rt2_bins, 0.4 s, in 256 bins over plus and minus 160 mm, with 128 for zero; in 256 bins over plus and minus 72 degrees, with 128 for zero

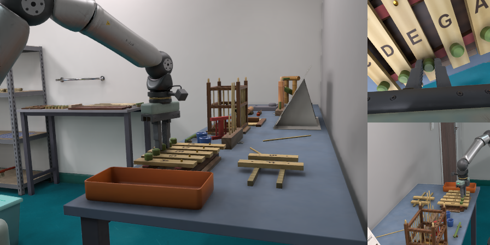R 437 -341 881, 0 0 -100, -94 35 0, 20. Camera -424 -730 1072, 93 35 -14, 35 -94 -3

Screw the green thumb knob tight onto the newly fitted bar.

0 128 128 128 128 128 47 252
